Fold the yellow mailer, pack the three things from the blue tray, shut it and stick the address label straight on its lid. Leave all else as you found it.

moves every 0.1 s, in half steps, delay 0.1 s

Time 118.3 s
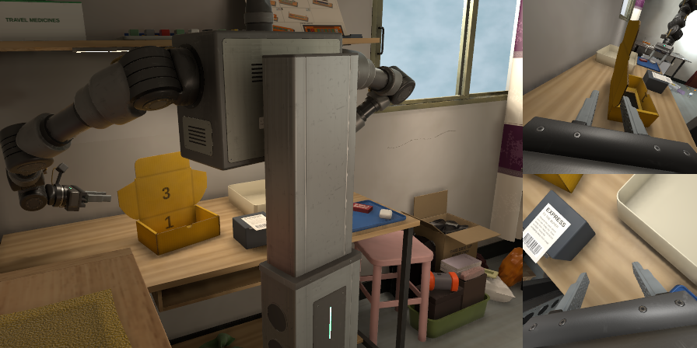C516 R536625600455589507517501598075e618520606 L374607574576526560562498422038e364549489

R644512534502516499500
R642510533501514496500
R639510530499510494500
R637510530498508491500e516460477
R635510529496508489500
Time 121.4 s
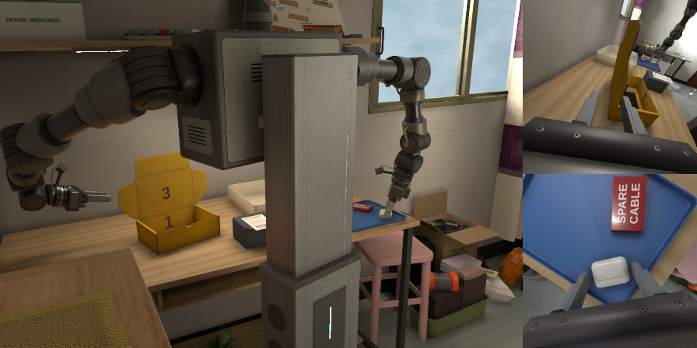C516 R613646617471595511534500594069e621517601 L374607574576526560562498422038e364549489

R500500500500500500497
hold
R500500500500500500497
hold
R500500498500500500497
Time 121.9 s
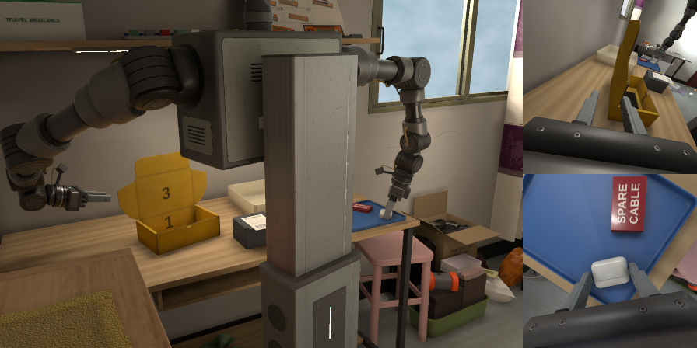C516 R613646617471595511534500594063e621517601 L374607574576526560562498422038e364549489

hold
R500500500500500500497
hold
R500500500500500500497
hold
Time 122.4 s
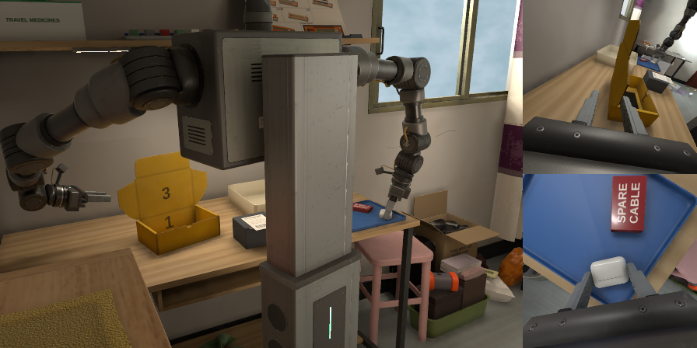C516 R613646617471595511534500594057e621518601 L374607574576526560562498422038e364549489

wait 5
R500492500
R498482500
R494466501
R486452499500502500500
R462448497501504502500
R433452497501508504500
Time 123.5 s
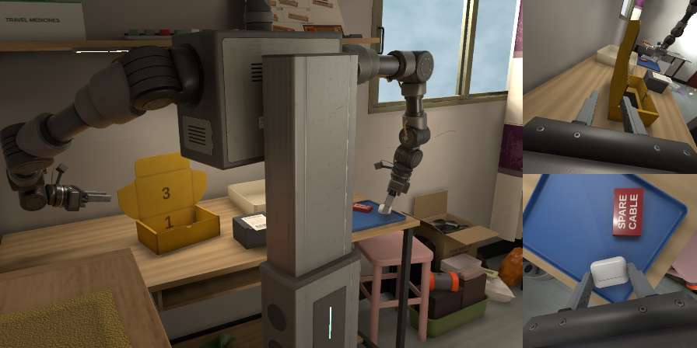C516 R611638617471595511535500594057e624508599 L374607574576526560562498422038e364549489

R402464496503512505500
R381476493505516505500
R366484492504516507500
R364488493503516507500
R364490493498516508500
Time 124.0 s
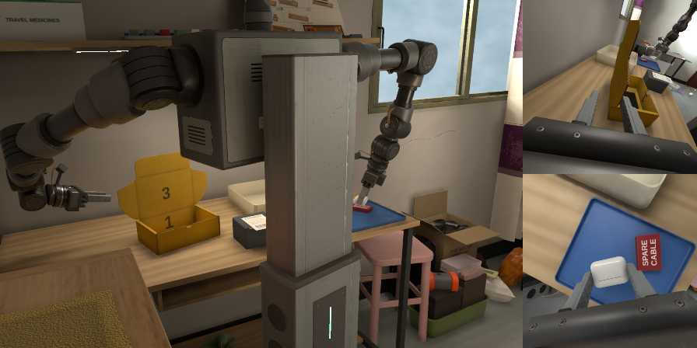C516 R582630615468593518547499588057e623507599 L374607574576526560562498422038e364549489

R364490493496516507500
R366490493496514507500
R364488495496514507500
R362490495495512505500
R366490493493510504500e432572552
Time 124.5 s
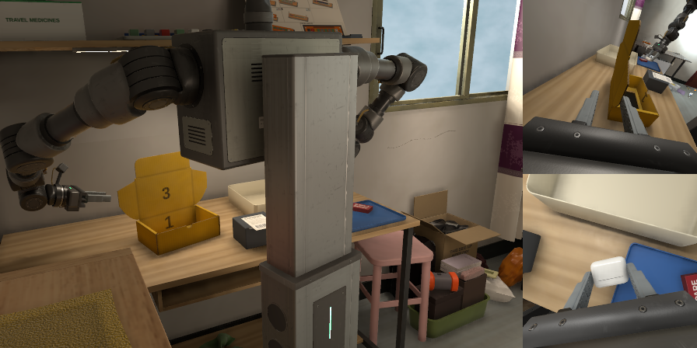C516 R545628613465592520559504581057e615523607 L374607574576526560562498422038e364549489

R364488495491510504500e416570561
R363486497489508504500
R366488495489508504500
R365488497489506504500
R365488497489506502500
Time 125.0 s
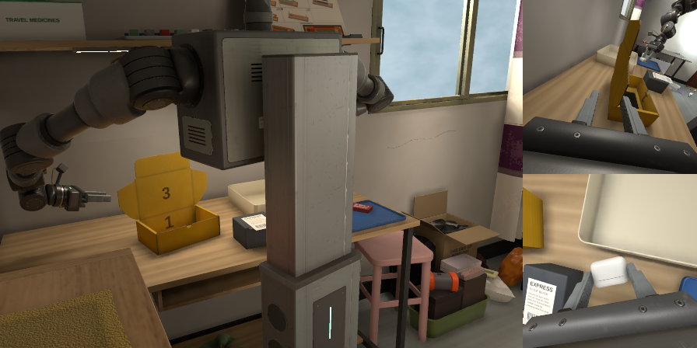C516 R509625612463592515564513575057e588539623 L374607574576526560563498422038e364549489

R365488499490504500500e351524548
R365488499492504500500
R365488499494502499500
R367490496494502499500
R371492489
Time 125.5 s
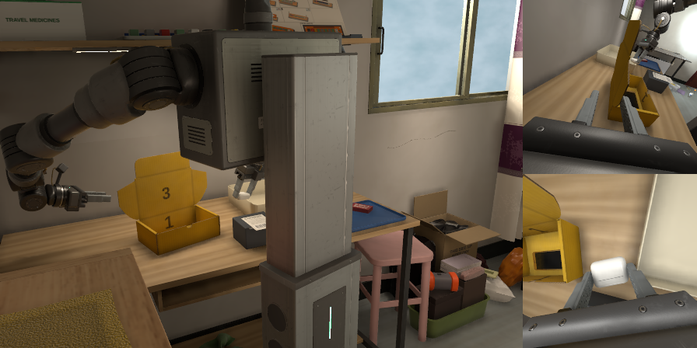C516 R472622612464593509567519572057e549544631 L374607574576526560563498422038e364549489

R381496472496500499500e373504491
R387500457e377506482
R392504442e378512468
R395506428e382516458
R401506424e388512451
